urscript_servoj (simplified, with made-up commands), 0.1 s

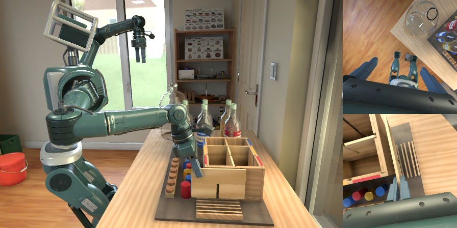R joints 111 105 -112 105 -106 72 32, 357 -580 129, 31 -16 -94, -48 -88 -1, 5. L joints 154 29 -121 88 -38 99 -132, 388 151 460, 0 0 -100, 0 -100 0, 110. Torso joints 382. Base. Camera 30 -1167 509, 36 89 -26, 92 -38 -3
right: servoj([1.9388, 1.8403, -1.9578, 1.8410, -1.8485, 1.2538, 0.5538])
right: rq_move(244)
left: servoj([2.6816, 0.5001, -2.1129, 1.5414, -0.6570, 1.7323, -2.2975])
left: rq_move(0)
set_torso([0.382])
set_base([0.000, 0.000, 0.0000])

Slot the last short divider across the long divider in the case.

right: servoj([1.9580, 1.8326, -1.8385, 1.8426, -1.8078, 1.3856, 0.5305])
right: rq_move(255)
set_base([0.000, 0.000, 0.0002])
